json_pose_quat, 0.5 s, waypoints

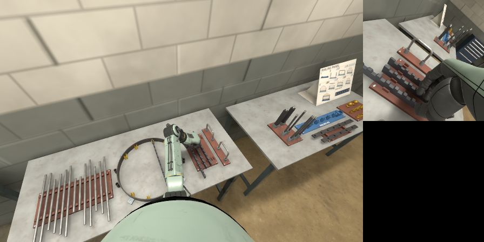R 648 -94 90, -2 -1 -100, 33 -95 0, 16, tips 19 39 148, 31 74 150, 8 74 150, -14 48 80. Head -3 49. Camera 108 -4 957, 66 -4 -75, -6 -100 0
{"arm": {"position": [0.648, -0.094, 0.090], "rotation": [0.003, 0.986, 0.166, -0.009], "gripper": 0.016, "thumb": [0.019, 0.039, 0.148], "index": [0.031, 0.074, 0.150], "middle": [0.008, 0.074, 0.150], "ring": [-0.014, 0.048, 0.080]}, "head": [-0.056, 0.849]}

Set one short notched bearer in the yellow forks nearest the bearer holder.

{"arm": {"position": [0.675, -0.173, 0.072], "rotation": [-0.001, 0.987, 0.161, -0.001], "thumb": [0.019, 0.038, 0.149], "ring": [-0.014, 0.048, 0.079]}}
